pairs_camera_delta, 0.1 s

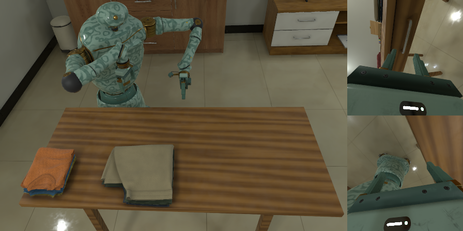R -252 -176 1554, 7 70 71, -37 68 -63, 110. L 58 -123 1688, -5 90 -43, 8 43 90, 46. Base. Camera 1827, -7 -71 -70

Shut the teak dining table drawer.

R: rotation rx=-0.1 ry=-0.1 rz=+0.0 grip=+1 | L: position x=+4 y=-31 z=+4 rotation rx=+1.5 ry=-0.1 rz=+0.2
